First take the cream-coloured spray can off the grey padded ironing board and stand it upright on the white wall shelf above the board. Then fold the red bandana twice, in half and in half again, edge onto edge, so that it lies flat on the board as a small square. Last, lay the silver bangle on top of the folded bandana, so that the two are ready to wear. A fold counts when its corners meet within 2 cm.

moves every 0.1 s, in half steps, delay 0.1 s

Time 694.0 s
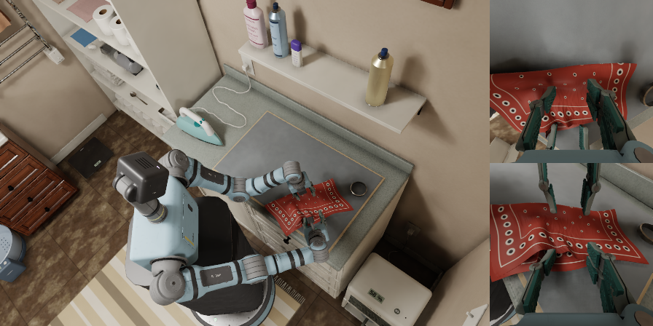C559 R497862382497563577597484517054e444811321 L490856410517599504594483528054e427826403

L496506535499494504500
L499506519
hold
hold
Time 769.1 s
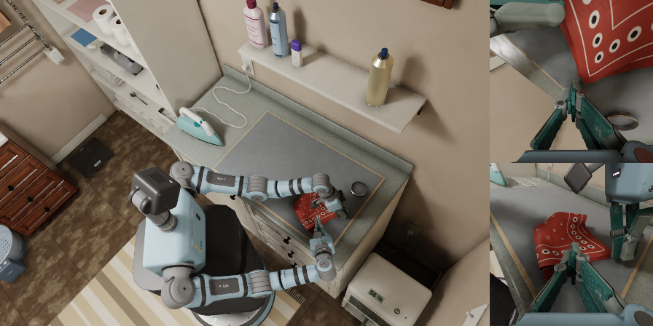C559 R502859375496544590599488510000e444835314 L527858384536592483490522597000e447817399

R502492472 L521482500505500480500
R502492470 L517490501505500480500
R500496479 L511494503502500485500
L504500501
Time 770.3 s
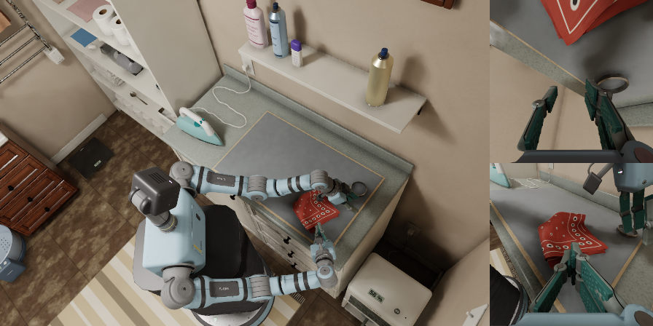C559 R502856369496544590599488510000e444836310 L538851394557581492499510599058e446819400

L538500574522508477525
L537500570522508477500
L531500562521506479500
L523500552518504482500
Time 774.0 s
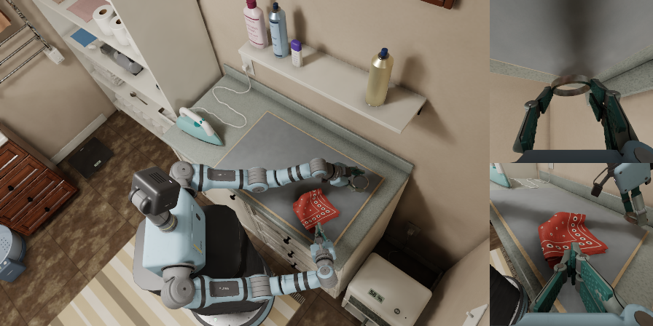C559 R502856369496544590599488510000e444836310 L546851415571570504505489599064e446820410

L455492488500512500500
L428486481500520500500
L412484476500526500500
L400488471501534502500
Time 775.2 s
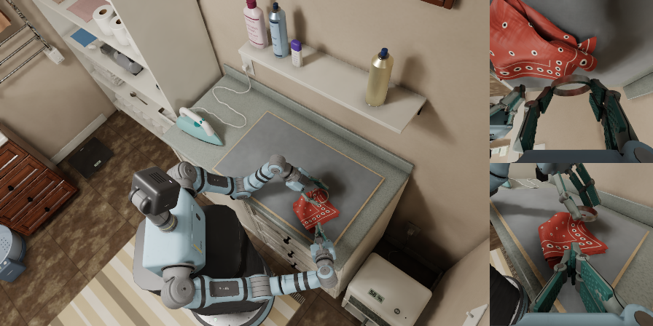C559 R502856369496544590599488510000e444836310 L505848403565570472550488586064e423851417

hold
L498504499
hold
hold
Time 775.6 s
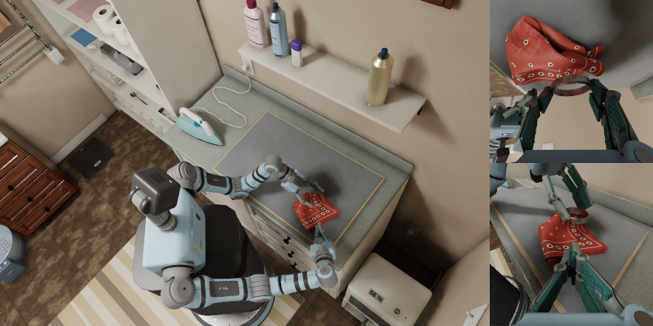C559 R502856369496544590599488510000e444836310 L499849401563571468555489583064e421852418

L494512502
L489520505
L488524508
L490522509
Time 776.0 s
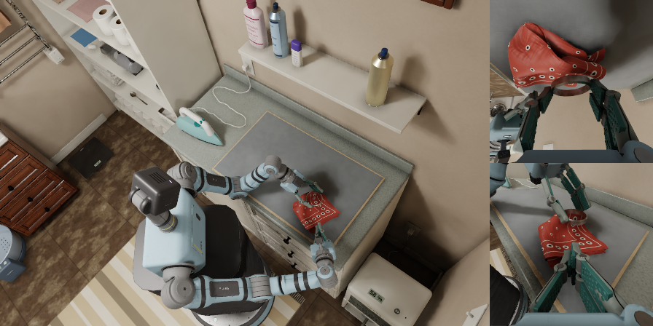C559 R502856369496544590599488510000e444836310 L498851401563571468555489583064e419853419

L495522510
L496520507
L497516505
hold
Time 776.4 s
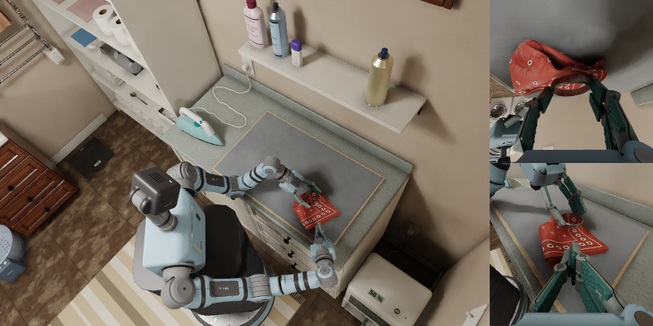C559 R502856369496544590599488510000e444836310 L497855403563571467555489583064e415855421

hold
hold
L500508500
L500514500
L500518500
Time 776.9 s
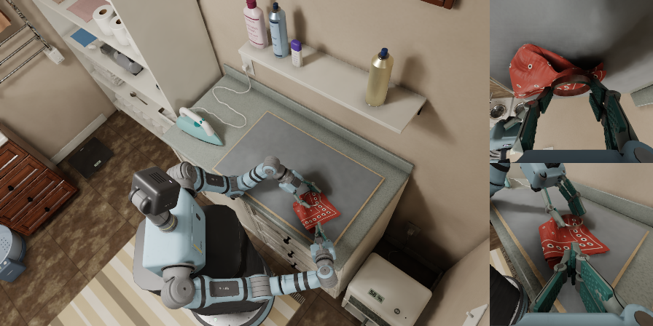C559 R502856369496544590599488510000e444836310 L497856404563571468555489583064e415856422

L500516500
L500512500
L500508500500500500511
L500506500
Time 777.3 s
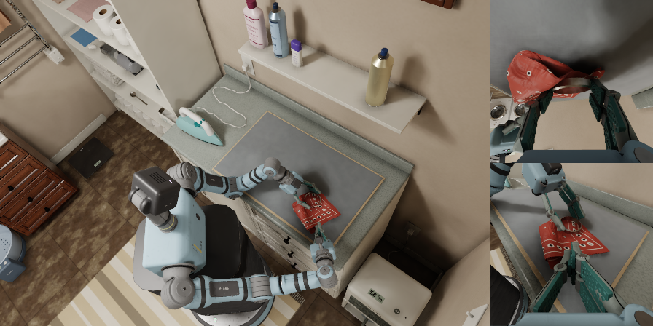C559 R502856369496544590599488510000e444836310 L497859404563571467555489583064e413856421

hold
hold
hold
hold
L500496500500500500503
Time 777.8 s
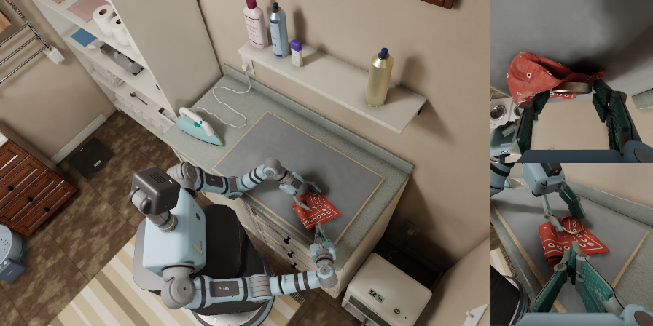C559 R502856369496544590599488510000e444836310 L497859404563571468555489583075e413857421

L500488500500500500507
L500478500
L498472501500500500504
L495462504
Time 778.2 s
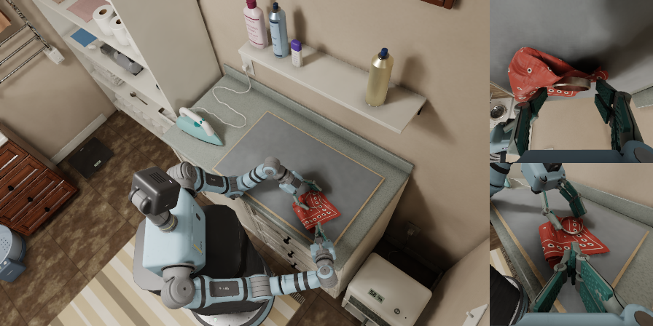C559 R502856369496544590599488510000e444836310 L497857404563571468555489583082e414856422

L492454507
L484452511
L481456512
L486474508
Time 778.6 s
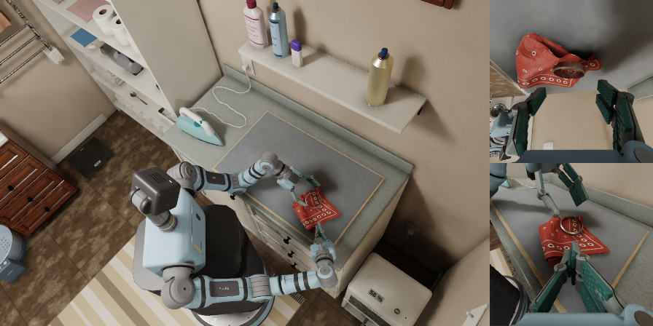C559 R502856369496544590599488510000e444836310 L495849405563571468555489583086e418853425

L495490504500502500503
hold
hold
hold
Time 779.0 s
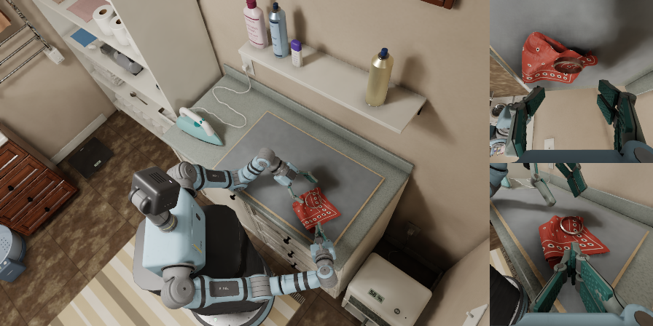C559 R502856369496544590599488510000e444836310 L493844406563571467556489582089e419851427

hold
R496486485499500498511 L486492515
R487470468500500500538 L469482530500500500505
R474458460500500500500 L454472541
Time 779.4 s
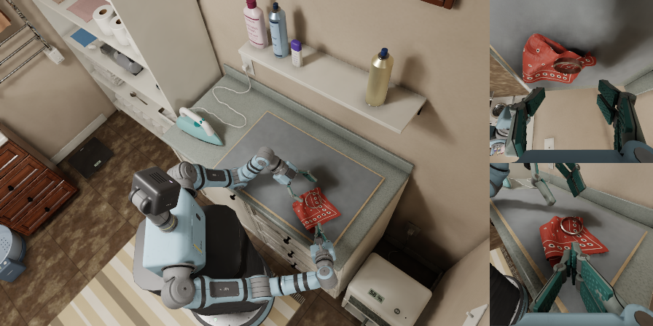C559 R502855368496544590599487510000e444837310 L492843407563571467556489582089e419851429

R463456459500500500540 L449468546500500500508
R458456462500498500535 L448468549
R456458465500498500539 L449468548498500501503
R458460469 L453472545
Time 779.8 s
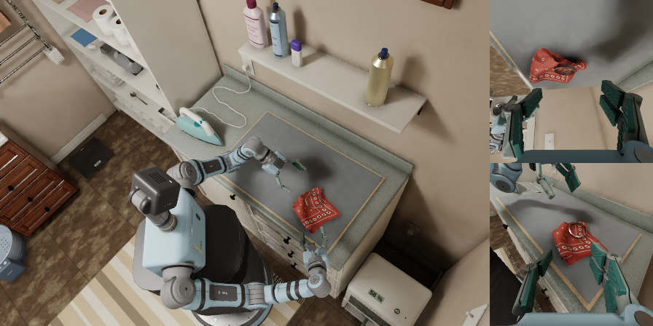C559 R494845359497545589599487509068e440842304 L481835417563570468555488583099e412845447

R463466473 L461476536
R476480482 L473486522501502502500
hold
hold
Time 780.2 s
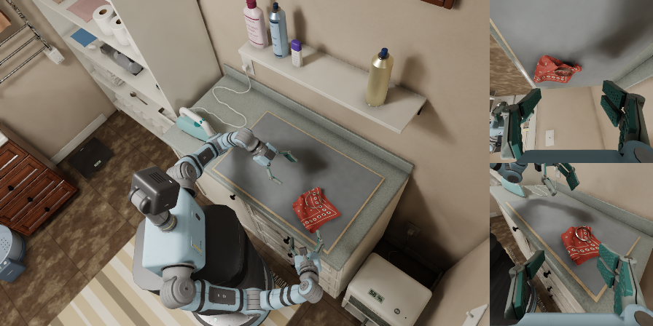C559 R488839354498545589599487509089e438845300 L474831423563571468555489583101e401833464

R502502499
hold
hold
hold
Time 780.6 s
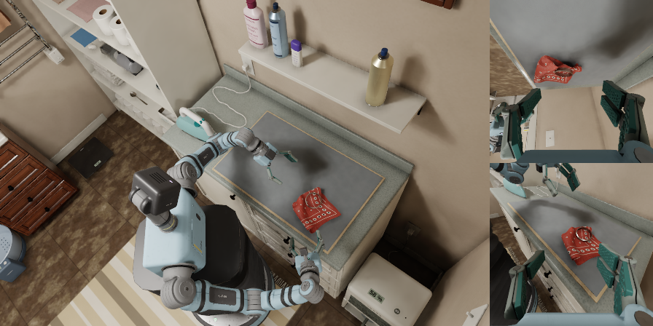C559 R488839354497544590599487510089e438845300 L475831423563571468555489582101e401833465

hold
R500502500
hold
hold
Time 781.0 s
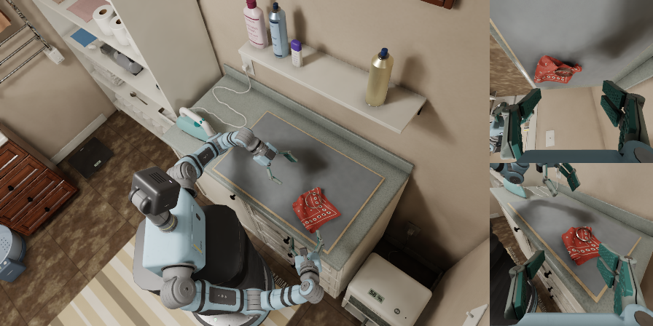C559 R488839354497544590599487510089e438845300 L474831423563571468555489582101e401833465

hold
hold
hold
hold
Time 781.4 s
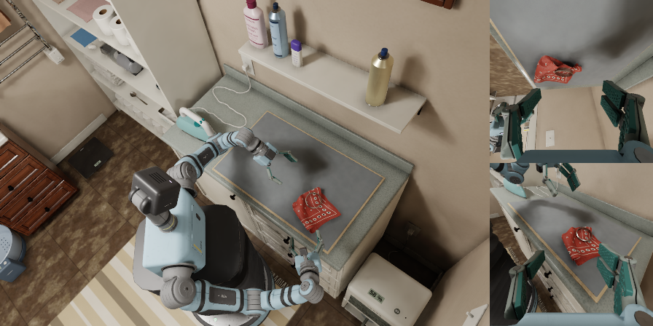C559 R488839354497544590599487510089e438845300 L474831423563571468555489582101e401833465

done
